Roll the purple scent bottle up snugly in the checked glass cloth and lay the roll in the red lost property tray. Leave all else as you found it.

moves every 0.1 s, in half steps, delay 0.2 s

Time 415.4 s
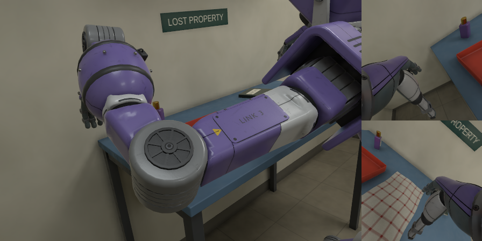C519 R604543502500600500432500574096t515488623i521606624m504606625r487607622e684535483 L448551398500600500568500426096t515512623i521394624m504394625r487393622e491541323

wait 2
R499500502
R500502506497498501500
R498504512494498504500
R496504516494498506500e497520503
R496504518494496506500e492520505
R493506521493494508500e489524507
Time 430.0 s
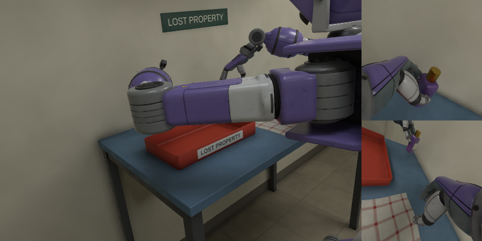C519 R550565530500600500401500513046t515516624i521577625m504577625r488578622e641537504 L465561495526558577595500468043t514484624i521427625m504427625r487431621e482535375

B489481494
B487476493
Lt504475495 B485472492
B483468491
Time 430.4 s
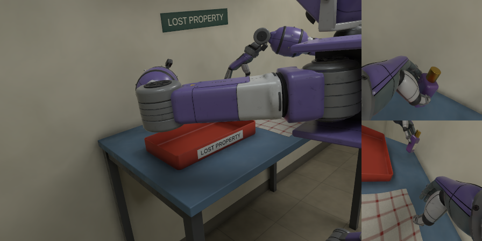C519 R559565532500600500401500514046t515516624i521577625m504577625r488578622e651537506 L473561499527558577594500467043t514484624i521427625m504427625r487431621e490535379

B482465489
B481464489
B480464489
B480463489
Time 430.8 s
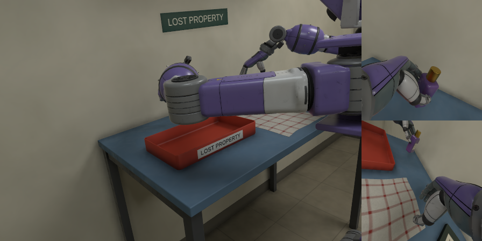C519 R576565537500600500401500517046t515516624i521577625m504577625r488578622e666537508 L489561505529558576593500464043t515485624i521427625m504427625r487432621e502535385

B481465489
B482466490
B483469491
B485472492
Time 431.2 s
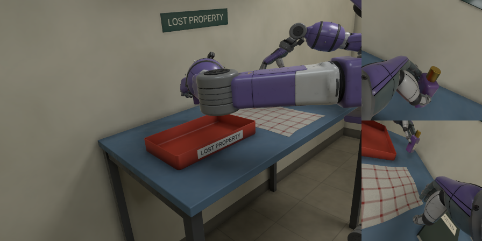C519 R598565542500600500402500520046t515516624i521577625m504577625r488578622e687537510 L511561513531558575592500461043t516485624i521427625m504427625r487432621e519535392

Lt501474495 B488477493
B490482495
B493487496
B496493498
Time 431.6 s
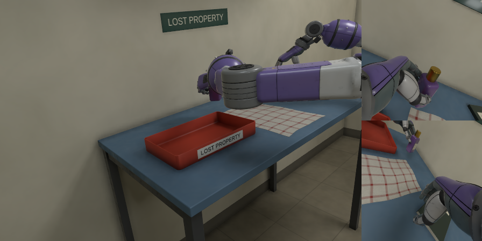C519 R616565546500600500403500522046t515516624i521577625m504577625r488578622e703537511 L527561519533558575591500459043t516485625i521427625m504427625r487432621e533535398

hold
hold
L502500499495502503500
L513498497490504508500
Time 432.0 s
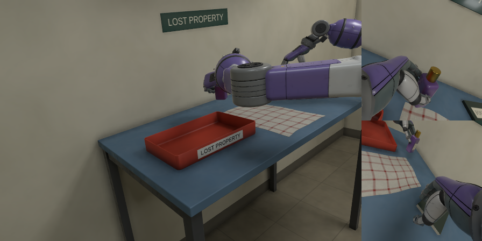C519 R621565547500600500403500523046t515516624i521577625m504577625r488578622e708537512 L532561521534558574591500459043t515485625i521427625m504427625r487431621e537535399

L523498498482506514500
L526500496477506519500
L530500495474508522500
L533500494471510524500
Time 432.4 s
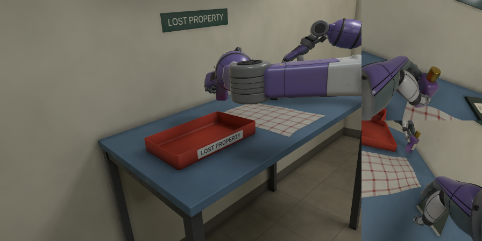C519 R621565547500600500403500523046t515516624i521577625m504577625r488578622e708537512 L534562520532565569590502456043t515485625i521427625m504427625r487431621e537533401

L532500496472510522500
L534500496471510524500e515460531
L534500496471508524500
L534500496471508524500
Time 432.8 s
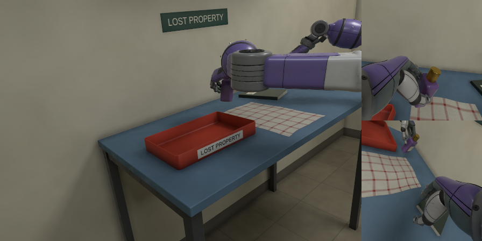C519 R621565547500600500403500523046t515516624i521577625m504577625r488578622e708537512 L540563518524582552586507450043t515485625i521427625m504427625r487431621e539527406

L534502496472510522500
L534502496470510521500
L534502496469508523500
L534502496471508524500
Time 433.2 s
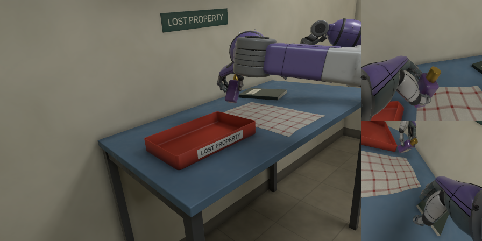C519 R621565547500600500403500523046t515516624i521577625m504577625r488578622e708537512 L547564517511594533581510442043t515485625i521427625m504427625r487431621e543520413

L532504496472510522500
L534504496471510524500e534476537
L534510496471508524500e539480543
L536514497471508524500e541486543
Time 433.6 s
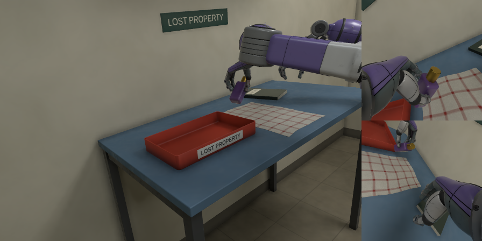C519 R621565547500600500403500523046t515516624i521577625m504577625r488578622e708537512 L554565515495599509574510434043t515485625i521427625m504427625r487431621e551514423

L536524495472510522500e541492543
L536530495471510524500
L536540495472508522500
L538552495472508522500
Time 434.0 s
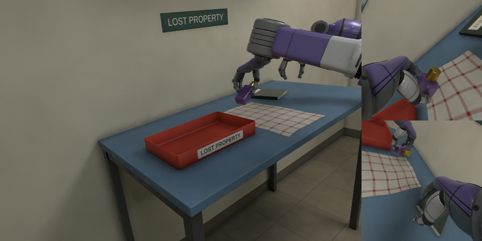C519 R621565547500600500403500523046t515516624i521577625m504577625r488578622e708537512 L560568513480597491569508428043t515484625i521427625m504427625r487431621e558513430

L536562495474508522500
L534562496476508521500
L528554495480506516500
L521540497485506511500
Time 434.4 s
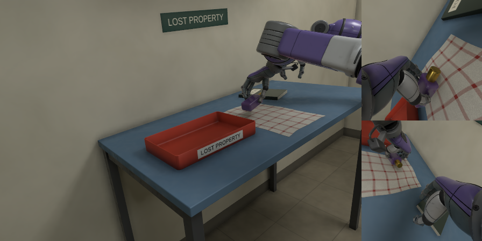C519 R621565547500600500403500523046t515516624i521577625m504577625r488578622e708537512 L568580511461588472563503422043t515484625i521427625m504427625r487432621e569518442

L511522499492504506500
hold
hold
hold
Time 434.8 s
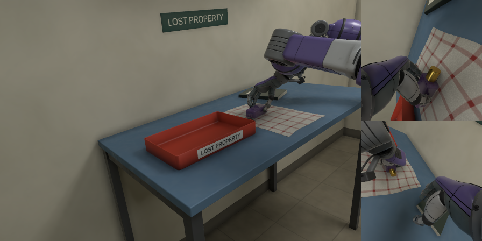C519 R621565547500600500403500523046t515516624i521577625m504577625r488578622e708537512 L571587511454582466560500420043t516484625i521427625m504427625r487432621e573522445

hold
hold
L502498500
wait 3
L502502500
L502506500e498516501
L500508500e496520501
